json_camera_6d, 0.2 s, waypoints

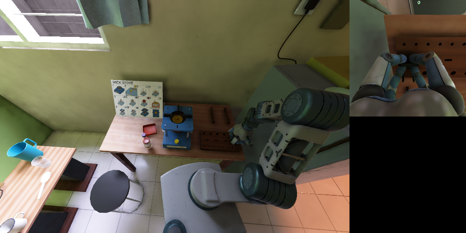R 399 155 791, 0 61 79, -66 -60 46, 18, tips 0 -17 158, 19 0 158, 0 19 158, -20 0 158. Base. Head -11 52. Camera 771, 0 -61 -79
{"arm": {"position": [0.399, 0.155, 0.791], "rotation": [-0.751, 0.521, -0.405, -0.660, -0.596, 0.458], "gripper": 0.018, "thumb": [0.000, -0.017, 0.158], "index": [0.019, 0.000, 0.158], "middle": [0.000, 0.019, 0.158], "ring": [-0.020, 0.000, 0.158]}, "base": [0.000, 0.000, 0.000], "head": [-0.192, 0.912]}

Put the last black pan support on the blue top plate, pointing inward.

{"arm": {"position": [0.399, 0.151, 0.786], "rotation": [-0.751, 0.521, -0.405, -0.660, -0.595, 0.458], "gripper": 0.012, "thumb": [0.000, -0.012, 0.156], "index": [0.015, 0.000, 0.155], "middle": [0.000, 0.015, 0.155], "ring": [-0.016, 0.000, 0.155]}, "base": [0.000, 0.000, 0.000], "head": [-0.190, 0.912]}
